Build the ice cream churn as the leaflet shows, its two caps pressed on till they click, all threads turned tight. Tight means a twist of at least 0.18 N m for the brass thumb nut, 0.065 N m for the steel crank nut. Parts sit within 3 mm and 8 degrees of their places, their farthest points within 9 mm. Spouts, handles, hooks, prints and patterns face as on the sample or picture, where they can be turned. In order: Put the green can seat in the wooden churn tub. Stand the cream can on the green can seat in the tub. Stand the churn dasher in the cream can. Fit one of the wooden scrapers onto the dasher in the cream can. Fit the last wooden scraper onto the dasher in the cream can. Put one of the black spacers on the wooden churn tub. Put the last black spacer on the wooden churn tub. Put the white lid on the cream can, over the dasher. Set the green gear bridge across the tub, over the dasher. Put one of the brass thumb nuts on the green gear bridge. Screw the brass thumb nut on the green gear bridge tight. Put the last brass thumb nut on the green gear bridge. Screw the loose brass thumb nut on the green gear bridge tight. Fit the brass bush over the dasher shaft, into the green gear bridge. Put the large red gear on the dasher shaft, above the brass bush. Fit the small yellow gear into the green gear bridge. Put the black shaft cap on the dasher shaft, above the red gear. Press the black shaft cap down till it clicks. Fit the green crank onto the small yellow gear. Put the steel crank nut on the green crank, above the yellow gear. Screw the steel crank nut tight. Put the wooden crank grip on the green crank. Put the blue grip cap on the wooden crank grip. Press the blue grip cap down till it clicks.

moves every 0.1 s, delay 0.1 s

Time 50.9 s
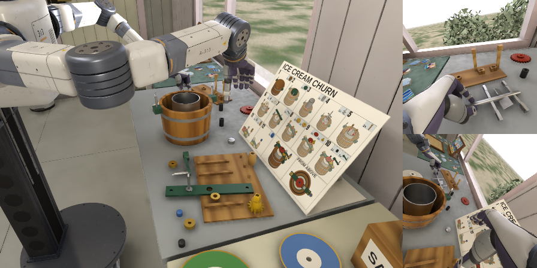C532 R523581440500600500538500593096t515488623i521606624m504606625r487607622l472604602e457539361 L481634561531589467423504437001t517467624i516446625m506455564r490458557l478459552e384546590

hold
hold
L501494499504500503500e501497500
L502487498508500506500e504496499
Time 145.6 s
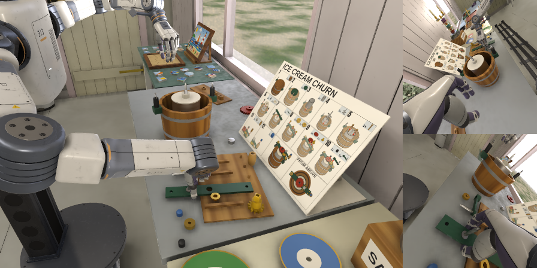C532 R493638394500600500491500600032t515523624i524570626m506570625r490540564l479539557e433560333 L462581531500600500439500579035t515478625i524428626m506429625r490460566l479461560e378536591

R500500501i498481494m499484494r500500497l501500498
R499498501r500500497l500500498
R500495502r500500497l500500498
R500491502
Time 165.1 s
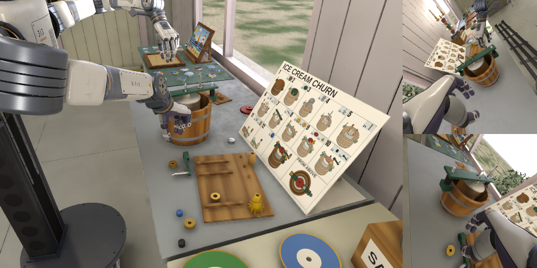C532 R477615429500600500542500591036t515522625i523572626m506572625r490540566l479539560e440532338 L462581531500600500439500579035t515478625i524428626m506429625r490460566l479461560e378536591

R499527490500470500500e499536495
R499527492500470500500e502534501
R498526495500475500500e506525506
R499522498501483499500e507517508
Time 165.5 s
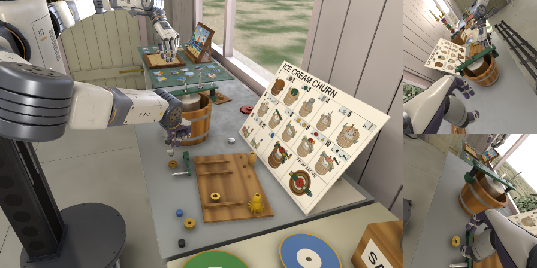C532 R476625425499600500506500600036t515522625i523572626m506572625r490540566l479539560e440544338 L462581531500600500439500579035t515478625i524428626m506429625r490460566l479461560e378536591

R499514500500491499500
hold
R500501500500499500500
hold
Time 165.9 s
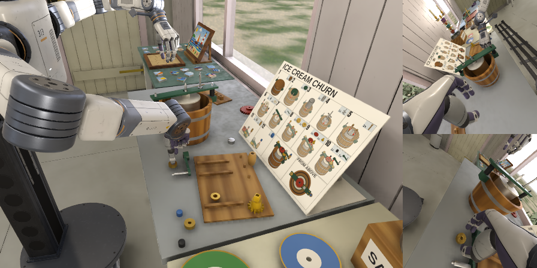C532 R476630425500600500494500600036t515522625i523572626m506572625r490540566l479539560e441546339 L462581531500600500439500579035t515478625i524428626m506429625r490460566l479461560e378536591

hold
R498504501
R497509501500501500500
R497514501
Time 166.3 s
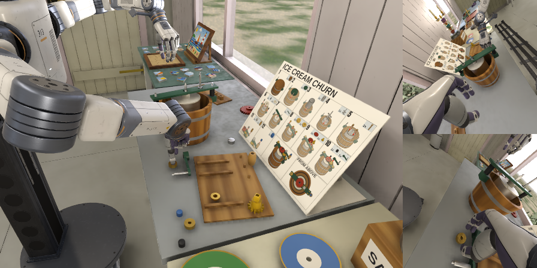C532 R476631425500600500494500600036t515522625i523572626m506572625r490540566l479539560e442547339 L462581531500600500439500579035t515478625i524428626m506429625r490460566l479461560e378536591

R499517500t500506500i500495500m500496500
R499517500
R500515500t500506500i500494500m500496501
R500509500t500506500i500494500m500496501
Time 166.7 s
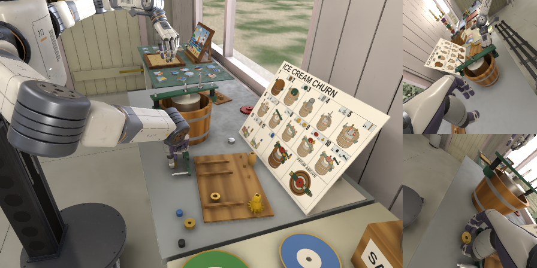C532 R475637425500600500495500600027t515527625i523568626m506569625r490540566l479539560e442550340 L462581531500600500439500579035t515478625i524428626m506429625r490460566l479461560e378536591

Rt500505500i500494500m500495500
Rt499501500i500499500m500494500
Rt500504499i500498499m500498499
Rt500509497i500496498m500497498r500500499l500500499
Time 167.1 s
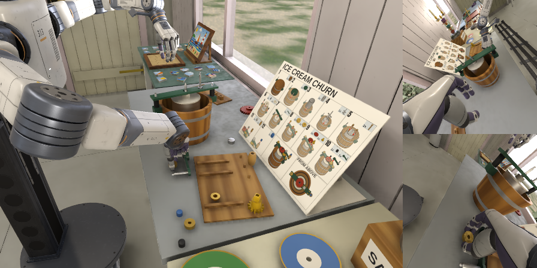C532 R475638425500600500495500600022t515528625i524565626m506565626r490540566l479539560e442550340 L462581531500600500439500579035t515478625i524428626m506429625r490460566l479461560e378536591

R500496499t501513496i499494498m500496497r500500497l500500497
R500488500500499500500t501515496i499494499m500494498l501500497
R500475501500497500500t501513497r500500497e497487495
R499463502500494500500r500500497l501501497e497483495
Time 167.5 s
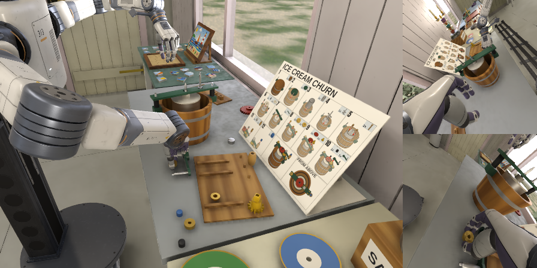C532 R475636425500600500494500600020t515530624i524564626m507566625r491540563l479539557e442549339 L462582531500600500439500579035t515478625i524428626m506429625r490460566l479461560e378536591

R498452504500491500500i499493498e499480498
R496444509500489500500r499500497l500500498e500480499
R494438515500487500500r499500497l500500498e503478504 Le500498500
R490438523500486501500e509477511
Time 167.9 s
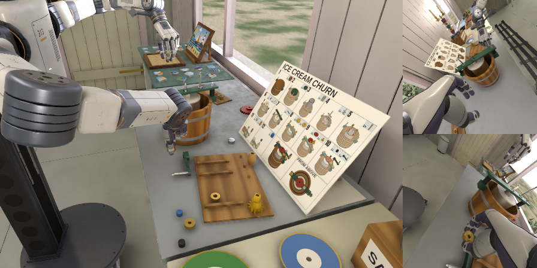C532 R475620426500600500485500599020t515530625i524564626m507566626r490540561l479540554e441543338 L462581531500600500439500579035t515478625i524428626m506429625r490460566l479461560e378536591

R487442532500486501500i499494498r500501498l500501498
R483449542500486500500
R480458549500486500500
R477466554500486500500r500501499l500501499e527482543
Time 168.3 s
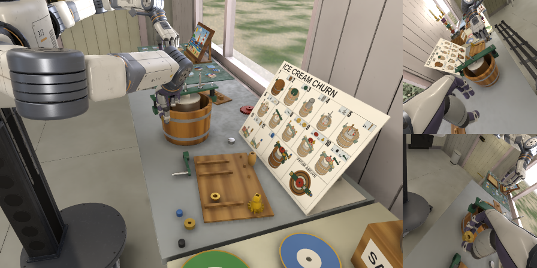C532 R469596440500600500465500594020t515530625i524563625m507565626r490541558l479540552e448533347 L462581531500600500439500579035t515478625i524428626m506429625r490460566l479461560e378536591

R477473554500487500500e525482544
R479480550500489500500e522485545
R483490540500491500500r500501499e517493537
R488502527500494501500e512500527
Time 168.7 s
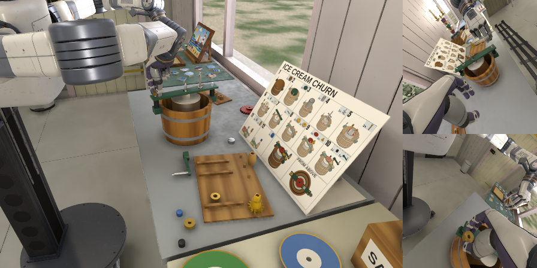C532 R462587457501600500451500587020t515530625i524563625m507565626r490541557l478541551e455528360 L462581531500600500439500579035t515478625i524428626m506429625r490460566l479461560e378535591

R494509514500496500500
hold
R500502501
hold
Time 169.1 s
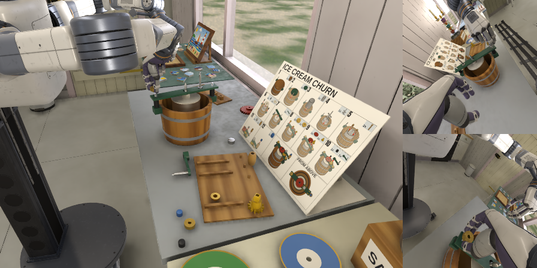C532 R459588465500600499446501584020t515530625i524563625m507565626r490542556l478541551e459528368 L462582531500600500439500579035t515478625i524428626m506429625r490460566l479461560e378535591

hold
R501501500501500500500
R502502500501501500500
R501504500
